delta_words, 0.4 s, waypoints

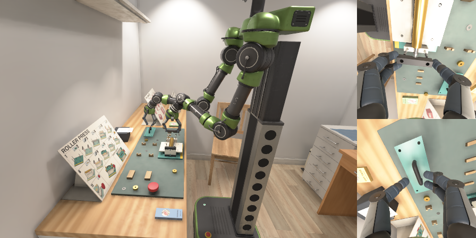R -215 561 1291, -1 100 -1, 96 0 -28, 30, tips 0 -24 145, 12 23 146, -12 23 147. L -28 518 1092, 1 100 1, -100 1 2, 64, tips 0 40 146, 12 -45 147, -12 -38 147. Base. Camera 1510, 1 37 93, 100 -3 0

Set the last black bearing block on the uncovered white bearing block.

R right 0 open 1t500501500i500500500m500500500 L left 1 down 10 near 4 ccw 1 close 15t500496500i500507500m500500500 B500500500
